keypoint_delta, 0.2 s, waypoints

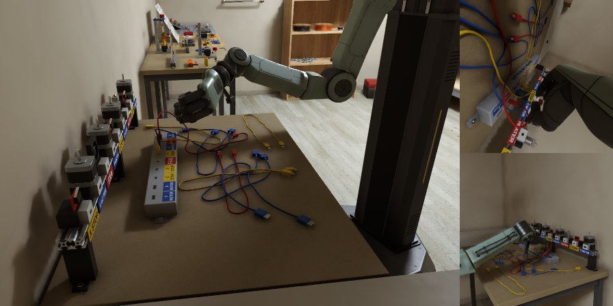R -153 329 920, -90 36 -24, 27 3 -96, 5, tips 22 39 129, 24 74 130, 8 52 90, -13 48 80. Base. Camera 434, 0 43 90, 100 1 0

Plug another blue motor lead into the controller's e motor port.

R498500506501500496499500504t500501501i500500500m500500500r500500500 B500500506
